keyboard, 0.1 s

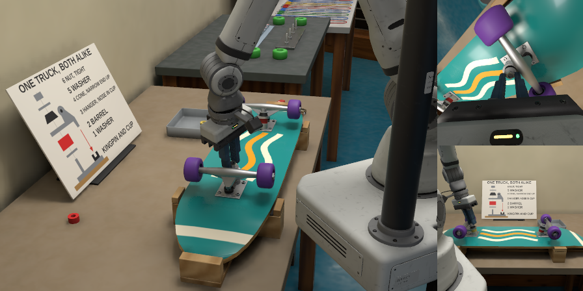R 11 531 1050, 6 97 25, -71 22 -67, 17. Base. Camera 1489, -1 43 90, 100 3 0

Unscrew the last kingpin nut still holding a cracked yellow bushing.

> z11
